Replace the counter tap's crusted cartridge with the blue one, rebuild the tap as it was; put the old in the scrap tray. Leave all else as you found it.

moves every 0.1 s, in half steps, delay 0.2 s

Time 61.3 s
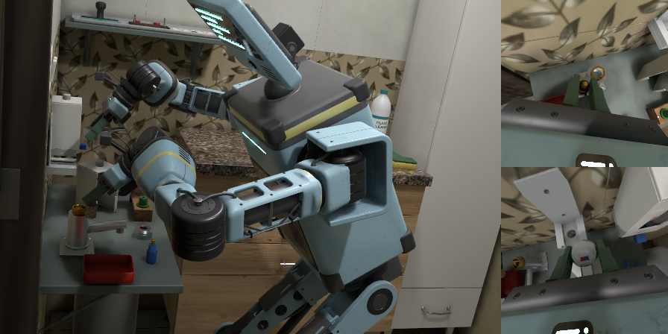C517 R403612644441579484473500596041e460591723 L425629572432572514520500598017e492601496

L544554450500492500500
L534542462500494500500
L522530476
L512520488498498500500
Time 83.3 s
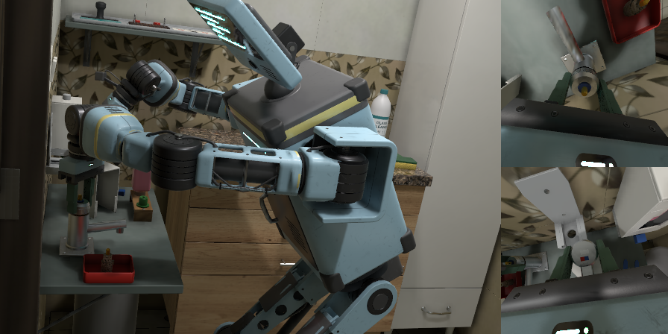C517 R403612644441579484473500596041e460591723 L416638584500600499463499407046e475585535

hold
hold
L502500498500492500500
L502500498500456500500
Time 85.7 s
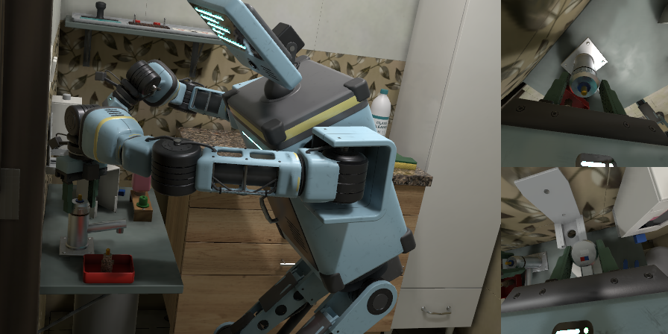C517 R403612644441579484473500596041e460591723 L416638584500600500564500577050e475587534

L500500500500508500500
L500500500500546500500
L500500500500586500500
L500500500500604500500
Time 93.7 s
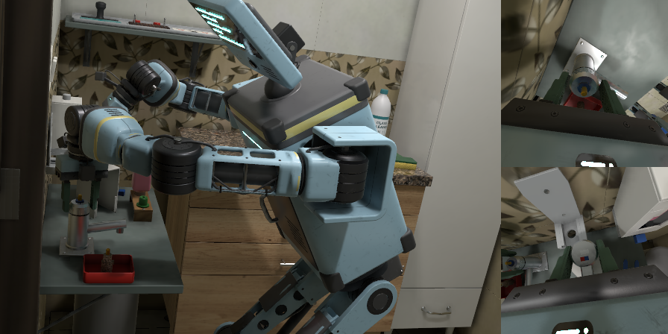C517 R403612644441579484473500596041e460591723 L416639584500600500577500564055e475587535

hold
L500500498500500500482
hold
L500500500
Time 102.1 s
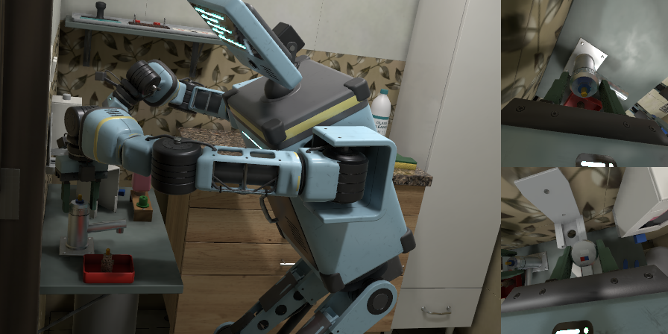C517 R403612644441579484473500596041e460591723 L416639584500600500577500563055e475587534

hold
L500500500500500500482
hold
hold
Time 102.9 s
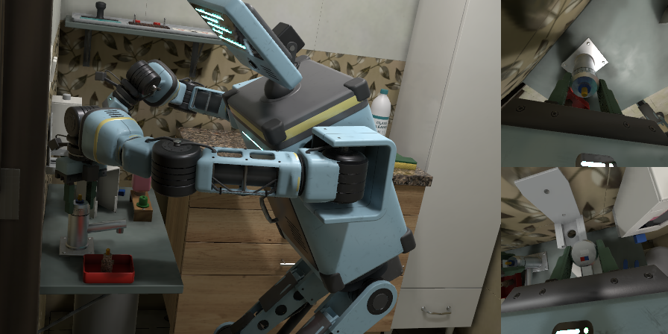C517 R403612644441579484473500596041e460591723 L416639584500600500564500577046e475588535

L500500500500598500500
L500500500500602500500
L500500500500602500500
L500500500500602500500
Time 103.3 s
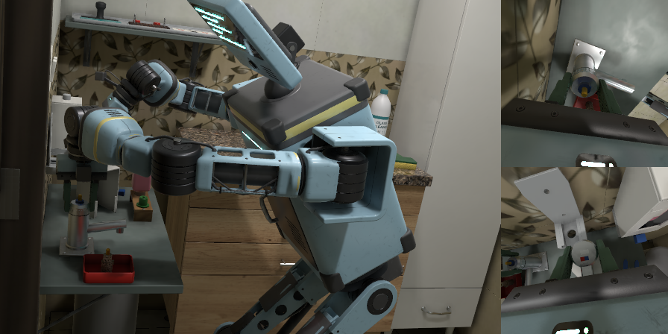C517 R403612644441579484473500596041e460591723 L416639584500600500596500529046e475587535

L500500500500602500500
L500500500500602500500
L500500500500602500500
L500500500502602500500
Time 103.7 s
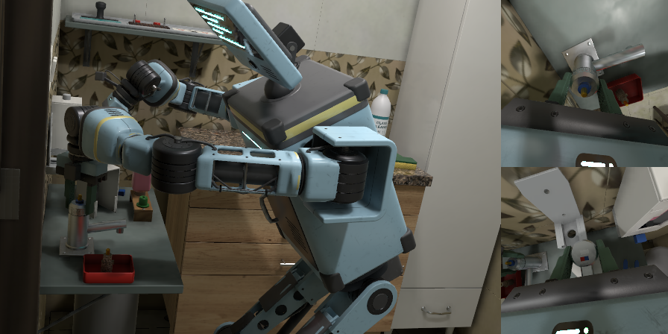C517 R403612644441579484473500596041e460591723 L416639584500600500589500455046e475586535

L500500500502602500500
L500500500500602500500
L500500500500592502500
L500500500500582502500
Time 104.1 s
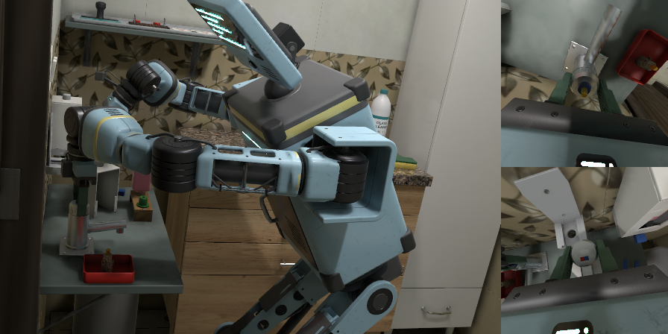C517 R403612644441579484473500596041e460591723 L416639584500600500535500406046e475586535

L500500500500582500500
L500500500500576500500
L500500500500546500500
hold
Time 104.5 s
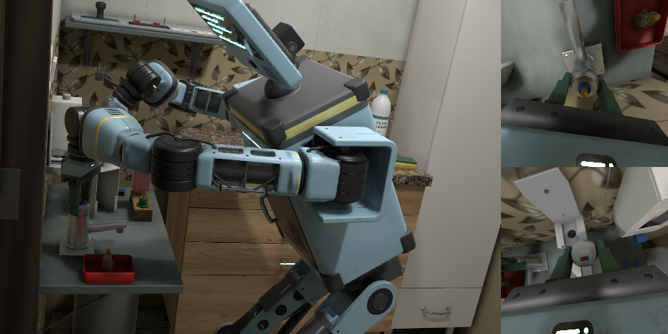C517 R403612644441579484473500596041e460591723 L416639584500600500476500403047e475586534

L500500500500508500500
hold
hold
L500500500500502500514
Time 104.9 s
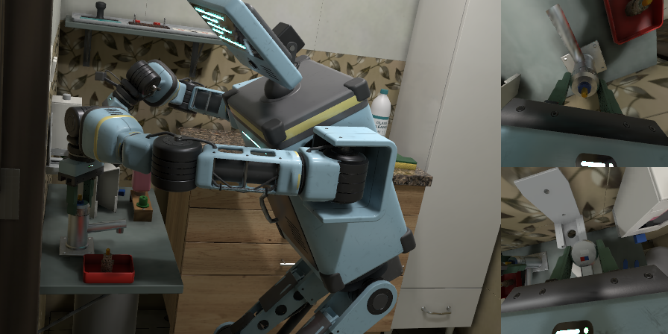C517 R403612644441579484473500596041e460591723 L416639584500600500464500407046e475585534

hold
hold
hold
hold
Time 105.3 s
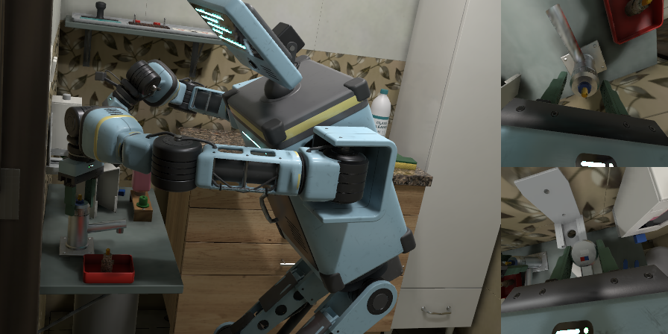C517 R403612644441579484473500596041e460591723 L416639584500600500463500407060e475585534

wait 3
L500498500
L500492500
L500482500
L502472500500498500500
L506464497500492498500
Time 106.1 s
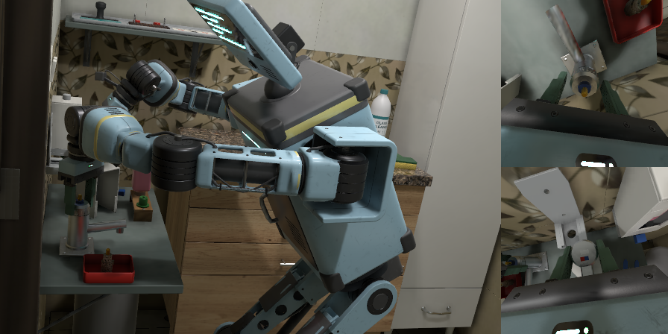C517 R403612644441579484473500596041e460591723 L416639584500600500463500407060e475585534

L511458494499480496500
L517456491499466494500
L524464488498452490500
R500500498 L532474482498438486500
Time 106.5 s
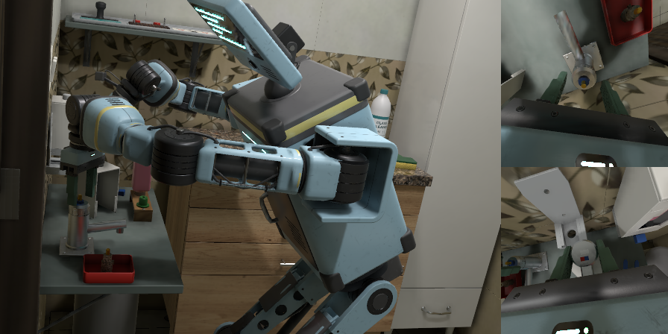C517 R403612644441579484473500596041e460591723 L417631583501600500470500405060e475581534

R502502489 L535482480499428484500
R505504479 L539486479503420483500
R507506460 L541490481506416485500
R510510439 L539490481508416485500
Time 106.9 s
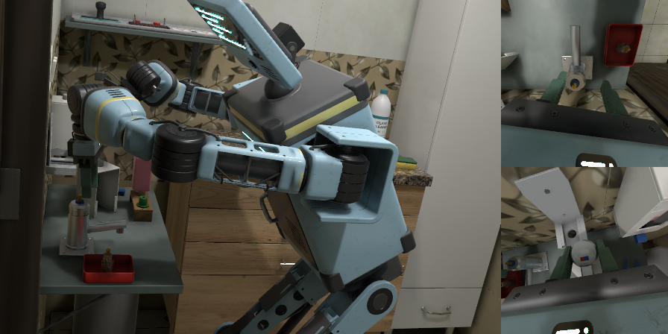C517 R403612644441579484473500596041e459591722 L424625580510600501513500401060e476579529

R514514414 L538488483510416486500
R517518398 L536488484510416488500
R521520385 L532488482512416490500
R522520381e447518389 L525488480515416491500
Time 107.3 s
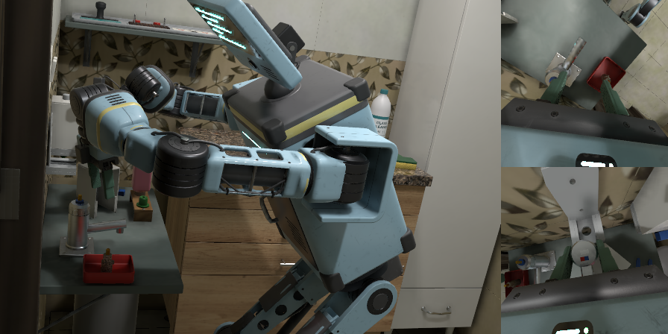C517 R405614631441579484473500596041e451595711 L432623576515598516569501427060e479582516

R520522381500498500500 L519488479517416493500
R521522385 L512486476515414495500
R519524399e478500406 L504486473516416499500
R516526416e486488427 L497488472516416501500
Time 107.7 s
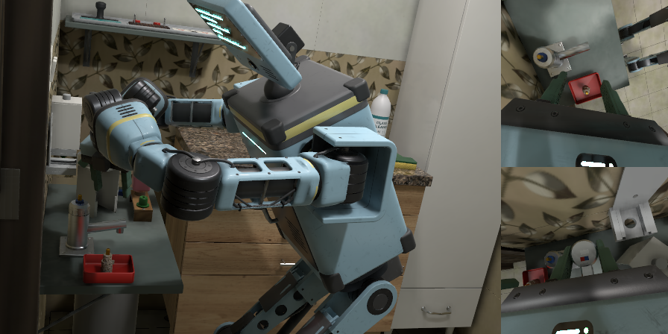C517 R410619605441579484473500596041e439600687 L438620572505594533598501482060e487585500

R510524439e493496446 L495488470515416504500
R507522458e498508464 L492488467513416508500
R503518479e500510486 L492488465514416510500
R501512494 L494486463512416510500
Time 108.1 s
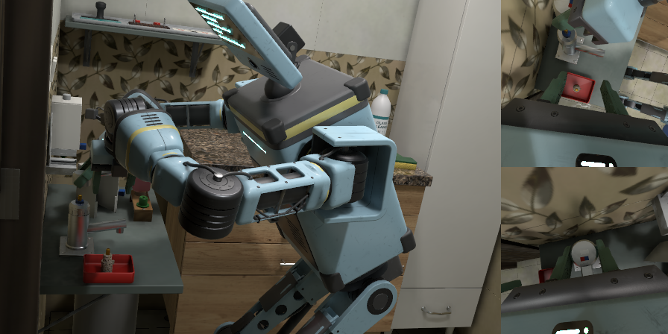C517 R413625587441579483473500596041e436599670 L438617566480590540590500543060e497585487

R502506500 L494488463510418510500
L494488465506424513500
L497490468504436511500
L498492474504450510500
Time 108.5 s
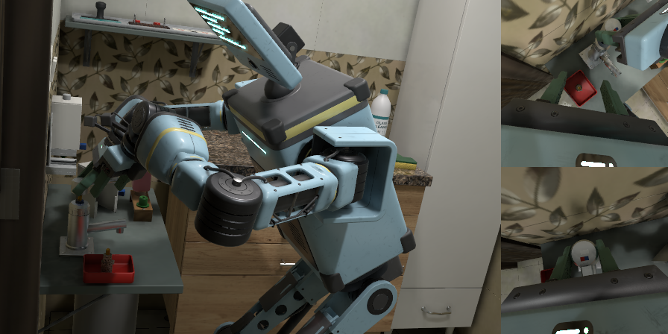C517 R413628584441579483472500596041e436601667 L436614558452583526548500588060e504584480

L499494482501466506500
L500496490500480502500
L499498496500490500500
hold
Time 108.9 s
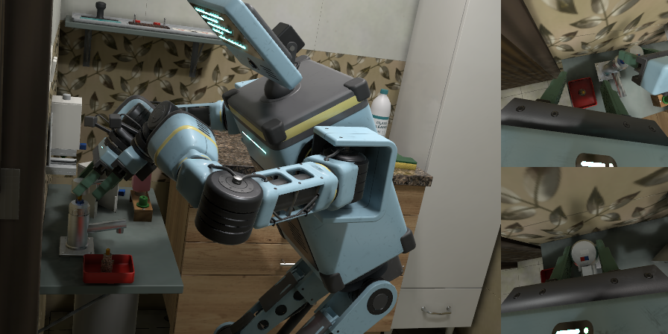C517 R413628584441579483472500596041e436601667 L436612552439579507512500599060e503583480

hold
hold
R500502500
R500506500
R500512500
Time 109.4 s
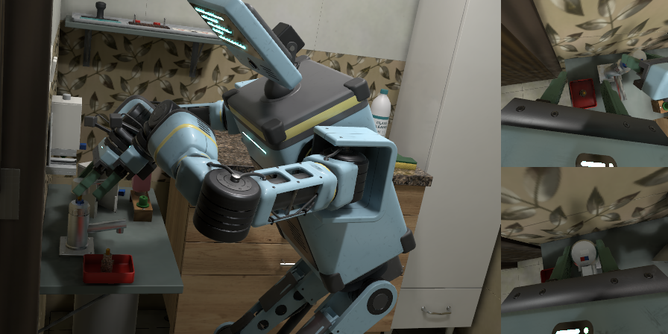C517 R413628584441579483472500596041e436601667 L436612551439579505508500600060e502583481

R500516500
R500522500
R500524502
R498524502
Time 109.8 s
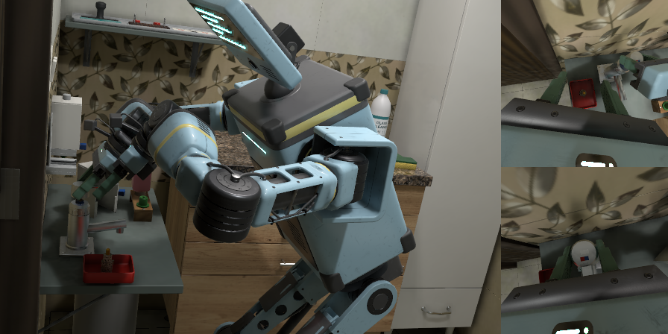C517 R413631584441579483472500596041e436602668 L436612551439579505508500600060e502583481

R498522500
R500522500498502500500
R500530500500502500500
R498532500
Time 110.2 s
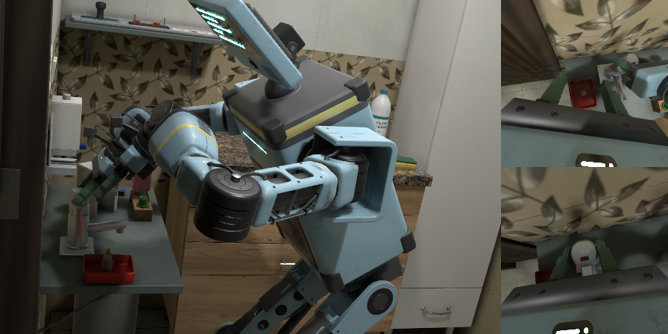C517 R413634584440578483473500596041e437604668 L436612551439579505508500600060e502583481

R498536500
hold
R498534500
R500526500
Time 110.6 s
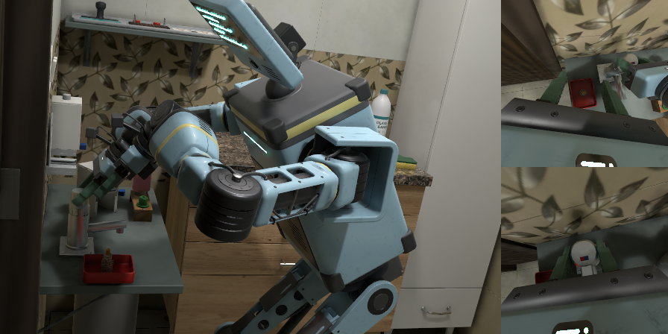C517 R413634584438577483473500596041e437605668 L436612552439579505508500600060e502583481

R500516500
R500506500
R500498500
R500496500
hold
